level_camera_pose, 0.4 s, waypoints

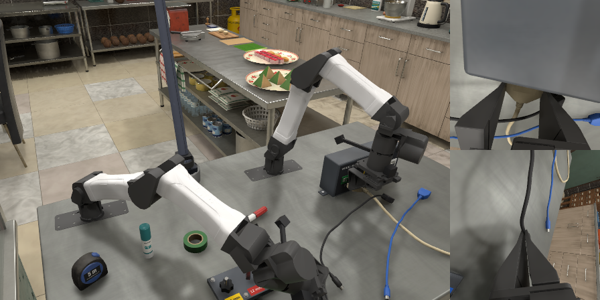R 227 640 562, 82 52 22, 55 -83 -11, 3. L 396 618 864, -4 100 2, 87 2 50, 52. Camera 679, 0 50 86, 100 0 0
R557660390582552522555417489003 L599654466496600502587502550052

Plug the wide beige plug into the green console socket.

R557660390582552522555417489000 L599655467496600502587502550042
